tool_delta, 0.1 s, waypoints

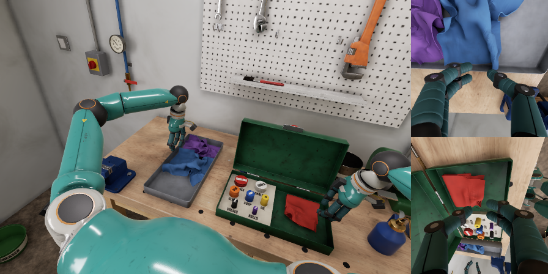R 394 524 434, -16 95 27, -42 18 -89, 23, tips 0 -21 145, 12 19 147, -12 20 147. L -101 547 755, -8 100 3, -37 0 -93, 25, tips 0 21 146, 12 -20 147, -12 -20 147. Base. Camera 665, 3 55 83, 100 -5 0

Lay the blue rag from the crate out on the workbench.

R500500500499499500499t500500500i500500500m500499500 L498501515499500498501t500500500i500500500m500500500 B500500500
